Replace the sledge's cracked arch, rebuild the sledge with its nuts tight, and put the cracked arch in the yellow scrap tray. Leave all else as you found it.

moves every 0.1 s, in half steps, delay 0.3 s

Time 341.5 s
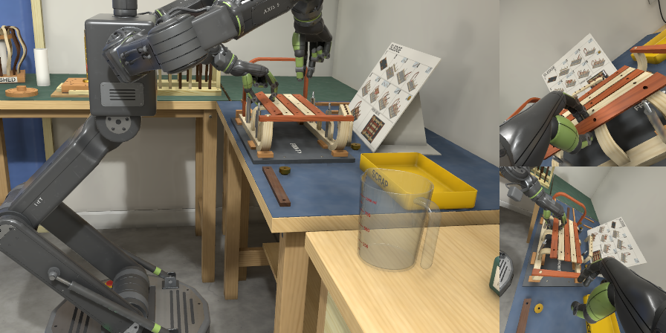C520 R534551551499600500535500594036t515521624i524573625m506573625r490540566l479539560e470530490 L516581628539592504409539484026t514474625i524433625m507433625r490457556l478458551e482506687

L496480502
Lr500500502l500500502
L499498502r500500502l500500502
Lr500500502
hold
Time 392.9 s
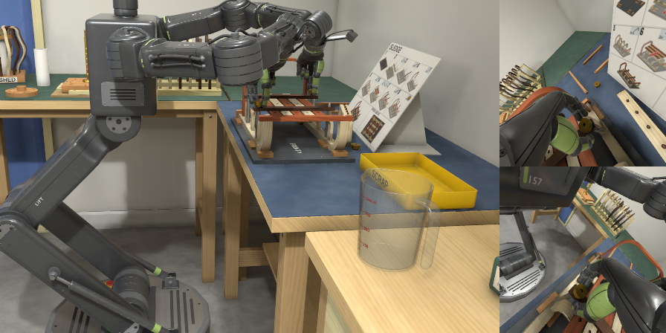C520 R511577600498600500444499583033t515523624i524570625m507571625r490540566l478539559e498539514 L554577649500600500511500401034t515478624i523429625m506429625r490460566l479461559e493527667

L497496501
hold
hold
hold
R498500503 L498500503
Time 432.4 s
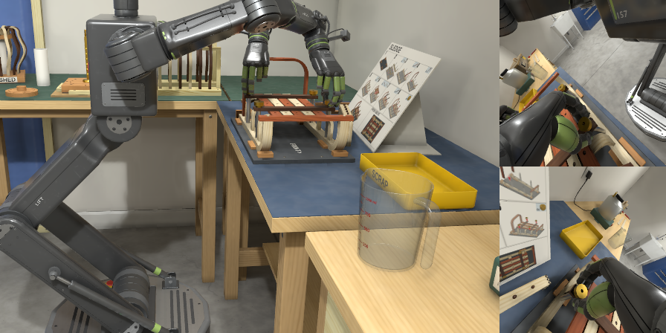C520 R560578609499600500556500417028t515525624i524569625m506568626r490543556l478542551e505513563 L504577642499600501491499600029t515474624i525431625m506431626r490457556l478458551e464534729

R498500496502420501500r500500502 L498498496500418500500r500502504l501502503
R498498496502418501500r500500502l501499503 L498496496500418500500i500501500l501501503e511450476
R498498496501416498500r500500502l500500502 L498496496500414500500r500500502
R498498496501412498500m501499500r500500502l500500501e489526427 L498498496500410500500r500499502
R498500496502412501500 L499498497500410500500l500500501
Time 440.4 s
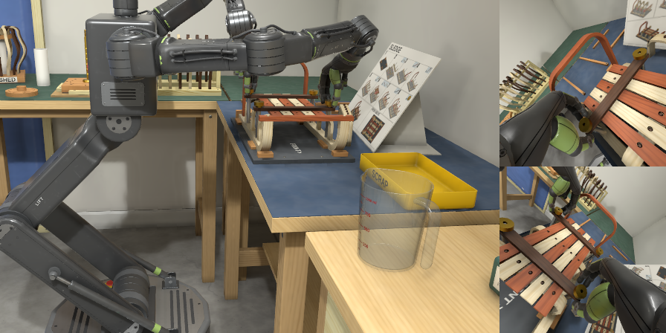C520 R560578608499600501458499591032t515523624i524570625m506571625r490541566l479539559e512538548 L504577641500600500494500400033t515477624i524429625m507429625r490460566l478461559e479499679

hold
R497498498
L497498501
hold
Rt500504500i499496500m500496500 Lt500496500i500504500m500505500
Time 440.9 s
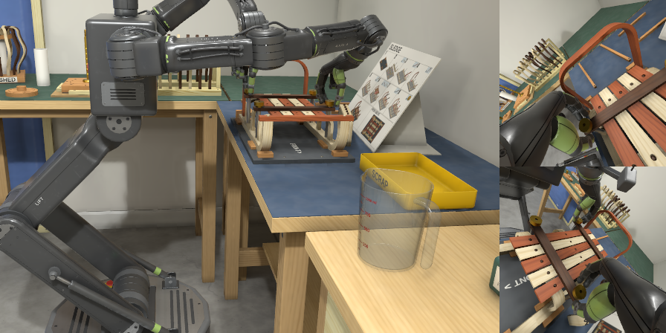C520 R560578608499600500440499580032t515523624i524570625m506571625r490541566l479539559e512538559 L504577641500600501514501401033t515477624i524429625m507429625r490460566l478461559e479498676

Rt500511500i499489500m500488500 Lt500489500i500511500m500512500
R497498501500502500500i500489500 L497498501500502500500t499489500i500511500m500512500
Ri500498500m500498500 L497498501500504500500t500495500i500505500m500501499
R498500499500506500500t501504498i499499499m500499498 L498498499498506499500t500496498i499500499m499502497r500500499
R498500499498530499500t502510497i499496498m500496497r500500497l500501498 L498500499498530499500t500490496i499502498m499505497r500500497l501499498
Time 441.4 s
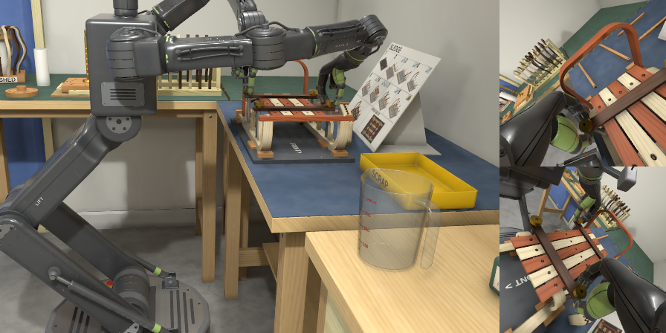C520 R560578608499600500441499580021t514528624i524565626m506564626r490541566l479539559e512538558 L504577641500600501513501401022t515472625i524435626m507435626r490460566l478461559e479498676

R497500498498558499500t502513496i499493498m500493497l501500497 L497500501500558500500t500492497m500505498
R495498497501572498500i499493498m500494498r500500497l501501497 L496498499500572500500t500491498i500505499m500506499r500500497l501499497
R496498499503582499500t502513497i499492498m500493498r500500497l501501498e479494403 L497496501500580500500r500500497e482488536
R497498501500594500500l501501498e472470413 L497498501500592500500m500506498r500500497l500500498
R496498499500594500500r500500497l500500498 L496498502500594500500i499504499r500500497l500500498
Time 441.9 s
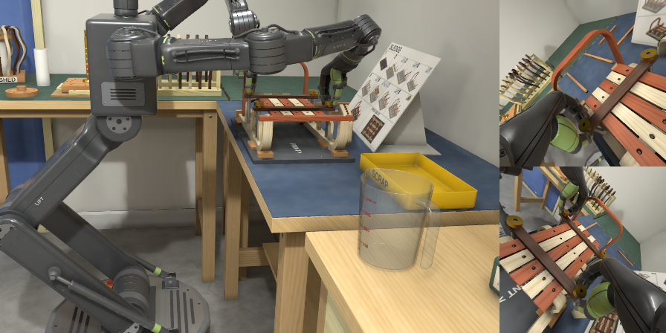C520 R560578608499600499473500596020t514530624i524565625m506564625r490541563l479539556e511539542 L504577641500600500476500403020t516471624i524435625m506435625r490460563l479460557e477497680

R496498499501588498500 L496498502498588499500t499490498m500506498l500500498
R496498502500584500500r500501497l500500498e478452473 L497498501498582499500t499489497i499505499m500507498r500499497l500499498
R496498502500580500500 L497498501500578500500t499488496l500499498e472518576
R496498502500580500500 L496498502500578500500i499506498m500508497r500499498l500499498
R496498502500580500500t504513496i498492498r499501498l500501499 L498498503500578500500r500499498l500499498
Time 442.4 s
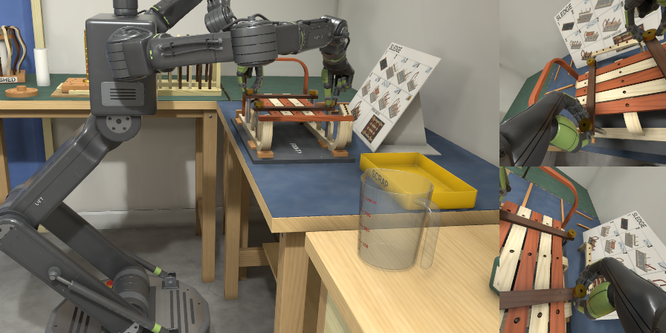C520 R560578608499600499553501585020t514530624i524564625m507564625r490541559l479540553e504529526 L504577641500600500412500452020t516471624i524436625m506436626r490460559l478460554e471497698

R496498502500580500500e497446539 L499498502500578500500t499487496e463538579
R496498502498584499500 L498498503500582500500r500499499e455530569
R496498502498586499500 L496498502500584500500r499498499
R499498502498584499500r500501499l500501499 L498498503498582499500e466536549
R499498502498578499500 L499498502497576501500
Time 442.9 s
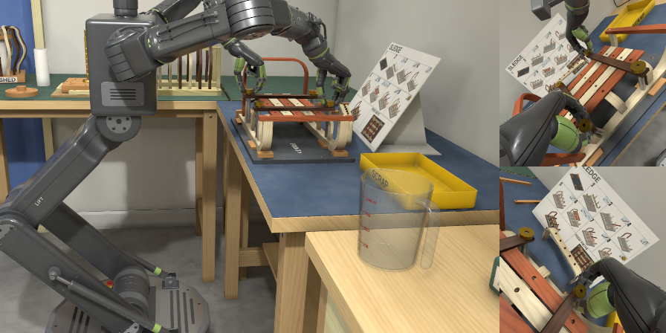C520 R560578608499600500597501526020t515530624i524565626m507564625r490542556l478541552e502515533 L504577641500600501403500525020t516471624i524437625m507436625r490458556l478458551e462505718

R497498501498574499500e508486576 L499498502499572502500
R499498502499574502500 L500498500500572500500e512572528
R499498502499578502500 L500498500500576500500e529598522
R499498502498582499500 L500498500499582502500e540610508
R499498502498586499500 L500498500500586500500e550602488
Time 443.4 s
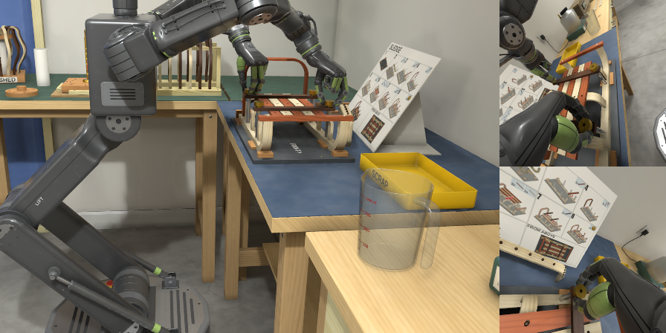C520 R560578608500600501592500462020t515529624i524564626m506563625r490543555l478542551e504511547 L504577641500600501438500578020t516471624i524436625m507436626r490457555l478458551e457513727

R499498502499596502500 L500498500502596501500e559580468
R499498502499596502500 L498498499502596501500
R497498501500560500500 L498498499499562502500
hold
R496498499 L497498498
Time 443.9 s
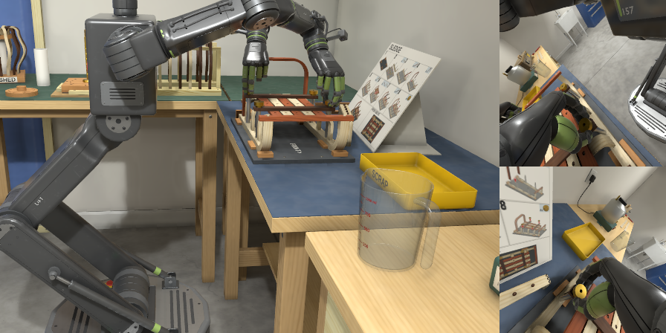C520 R560578609499600500527500404020t515529624i524564626m506563625r490543555l478542551e506518573 L504577642500600500522500597020t516470624i524436625m507435626r490457555l478458551e471540724

hold
hold
hold
L497498498
hold
L498498496
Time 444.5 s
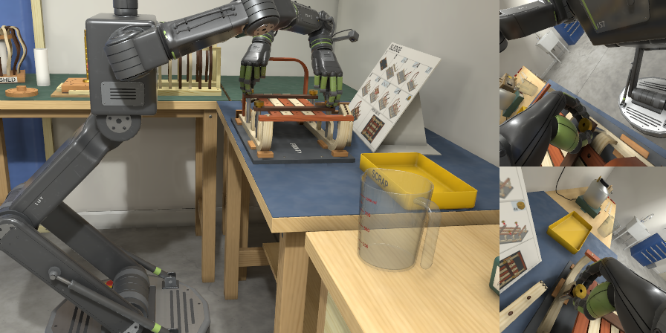C520 R560578609500600500519500402019t515529624i524564626m506563625r490543555l478542551e506519575 L504577641500600500531500595020t516470624i524436625m507436626r490457555l478458551e473541723

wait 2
Rt501509498i499494498m500496498 Lt499491498i499503499m500505498
R498498499500492500500t500503500i500498500m500499500 L497498498500492500500t500497500i500501500m500502500
R498498499500454500500t500499500i500501500m500501500 L497498498501454498500t500501500i500499500m500499500
R498498499500414500500t500497500i500503500m500503500e495462429 L498498499503414499500t500503500i500496500m500496500e450468541
R497498498500402500500t500494500i500506500m500506500 L497498501500402500500t501504500i500495500m500495500
R497498498500410500500i500505499m500506499r500499502l500499501 L497496498498408499500e457458527
R499498497502414501500r500498506l501498505 L498498496500414500500t500502500i500498500m500497500r500501501l500501501
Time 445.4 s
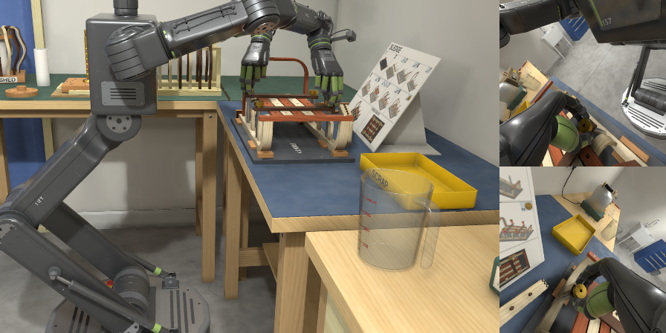C520 R560578609499600500541500409022t515528624i524567626m506565626r490543555l478542551e506514567 L504577641500600501508499600023t515473624i524436625m507434626r490457555l478458551e467538727

R499498497502416501500i499500500m500501500r500499504l501498504e491494418 L499498497500416500500i500498500r500501502
R499498494503420499500i500499500r500499506l501499506 L499498497500416500500t499501500r500502506l501502505
R498498496501418498500i500499500r500499505 L497496498500416500500r500501504l501501503e515454474
R498498496500412500500r500499505l500499504 L498496496500412500500r500501507l501501505
R498498496502408501500r500500502l500500502e491528428 L499498497500406500500l501501504
